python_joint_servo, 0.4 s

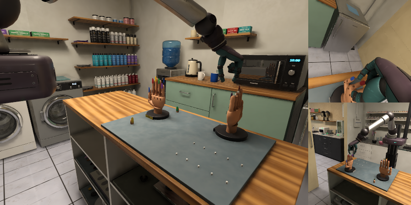R joints -7 62 -29 62 5 27 34, 758 -142 235, 2 -3 -100, 78 -63 3, 17, tips 15 24 124, 15 69 125, 7 43 70, -10 41 62, -21 39 57. Torso joints 879. Base. Camera 92 -463 333, 61 74 -29, 77 -64 0
arm.servo_j([-0.126, 1.076, -0.514, 1.087, 0.089, 0.478, 0.601])
arm.gripper.move(0.017)
arm.move_thumb(0.015, 0.024, 0.124)
arm.move_index(0.015, 0.069, 0.125)
arm.move_middle(0.007, 0.043, 0.070)
arm.move_ring(-0.010, 0.041, 0.062)
arm.move_little(-0.021, 0.039, 0.057)
torso.move(0.879)
base.move(0.000, 0.000, 0.000)

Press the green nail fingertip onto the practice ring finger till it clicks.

arm.servo_j([0.134, 1.013, 0.062, 1.184, -0.004, 0.280, -0.086])
arm.gripper.move(0.016)
arm.move_middle(0.007, 0.044, 0.074)
arm.move_ring(-0.010, 0.041, 0.065)
arm.move_little(-0.022, 0.040, 0.059)
